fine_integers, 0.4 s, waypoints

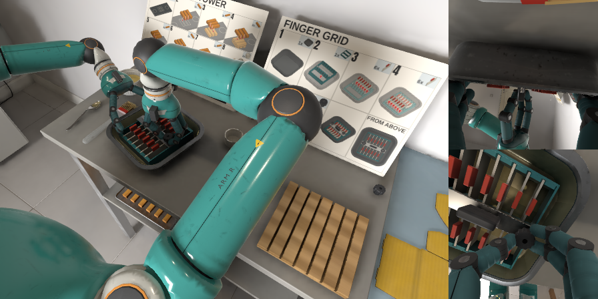R 477 -68 63, 0 1 -100, 4 -100 -1, 14, tips 0 -16 144, 12 16 146, -12 15 145. L 536 42 49, -41 -78 -48, 90 -43 -6, 126, tips 0 74 145, 12 -73 147, -12 -73 146. Camera 68 -328 594, 61 15 -78, 29 -96 4
47724,-6838,6284,-31345,-667,-80,1445,0,-1609,14405,1151,1625,14609,-1152,1467,14540,53615,4179,4904,19647,12843,-12090,12610,0,7389,14545,1151,-7288,14664,-1152,-7258,14632

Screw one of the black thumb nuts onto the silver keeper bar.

47747,-6836,6772,-31297,-1921,-58,2107,0,-1953,14426,1152,1903,14628,-1152,1885,14581,53612,4198,4416,19691,12803,-12027,11432,0,7199,14622,1151,-6812,14823,-1151,-7266,14632
